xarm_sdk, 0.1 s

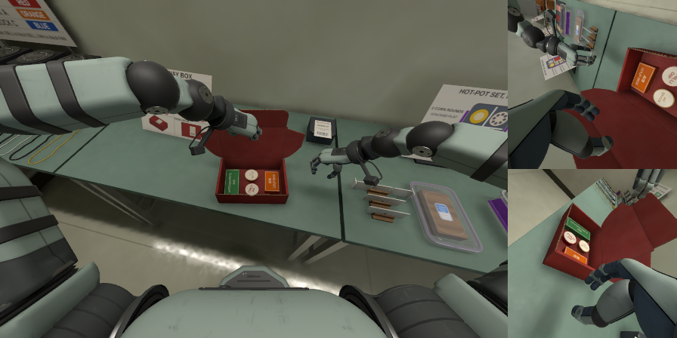R 443 -225 973, 0 0 -100, 48 88 0, 36, tips 12 15 104, 20 63 106, 5 63 105, -8 34 56. L 493 31 1094, 57 10 -81, 1 99 13, 36, tips 13 -15 104, 20 -64 105, 5 -64 105, -8 -34 55. Base. Head 0 54. Camera 127 -1 1432, 59 0 -81, 0 -100 0
right.set_servo_cartesian([442.5, -225.0, 972.7, 180.0, -0.3, 151.3])
right.set_gripper_position(377)
right.move_thumb(12.4, 15.0, 104.3)
right.move_index(19.7, 63.2, 105.7)
right.move_middle(5.2, 63.4, 104.8)
right.move_ring(-8.2, 33.8, 55.9)
left.set_servo_cartesian([493.0, 31.0, 1093.7, 170.8, 34.5, 174.1])
left.set_gripper_position(375)
left.move_thumb(12.7, -15.4, 104.1)
left.move_index(19.5, -63.5, 105.2)
left.move_middle(5.5, -63.6, 105.3)
left.move_ring(-8.4, -33.8, 55.1)
base.move(0.0, 0.0, 0.0)
head.move(0.1, 53.9)

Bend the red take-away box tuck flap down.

right.set_servo_cartesian([442.9, -224.9, 972.5, 180.0, -0.3, 151.3])
right.set_gripper_position(375)
right.move_thumb(12.5, 14.8, 104.5)
right.move_index(19.7, 63.5, 105.7)
right.move_middle(5.2, 62.6, 105.3)
right.move_ring(-8.4, 33.8, 56.3)
left.set_servo_cartesian([485.1, 30.2, 1118.0, 171.6, 26.9, 175.5])
left.move_thumb(12.8, -15.4, 104.1)
left.move_index(19.5, -63.0, 105.4)
left.move_middle(5.7, -64.1, 105.3)
base.move(0.1, 0.1, 0.0)
